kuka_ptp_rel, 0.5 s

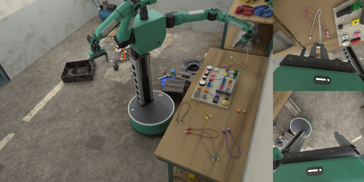R joints 153 -10 102 123 32 64 89, 262 -537 510, 0 0 -100, 0 -100 0, 110. L joints 90 67 -103 52 93 -95 -19, 532 736 240, -28 2 -96, -6 -100 0, 15. Torso joints 773. Base. Camera 1621 -906 1471, -66 31 -68, 52 85 -12

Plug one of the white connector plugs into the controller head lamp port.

R: PTP_REL {A1 0.05, A2 0.03, A3 -0.07, A4 -0.03, A5 -0.05, A6 0.04, A7 -0.03}
L: PTP_REL {A1 12.60, A2 4.45, A3 5.10, A4 4.91, A5 -1.25, A6 2.46, A7 11.45}
L: GRIP(0.0)
